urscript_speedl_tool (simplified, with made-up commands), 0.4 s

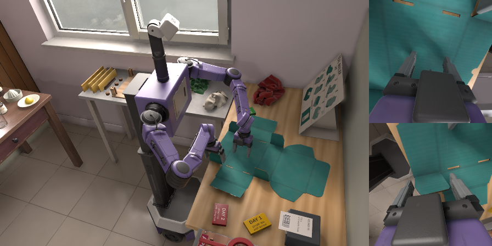R 39 1168 1007, 18 98 1, 85 -15 -50, 94. L 189 1192 1051, -9 99 -14, -86 -1 51, 70. Base. Camera 1219, -7 66 75, 99 11 0

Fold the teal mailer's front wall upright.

right: speedl(in_tool([0.003, 0.035, -0.018, 0.00, 0.00, 0.00]), a=5)
right: rq_move(0)
left: speedl(in_tool([-0.003, 0.001, 0.037, 0.00, 0.00, 0.00]), a=5)
left: rq_move(64)
set_base([0.000, 0.000, 0.000])
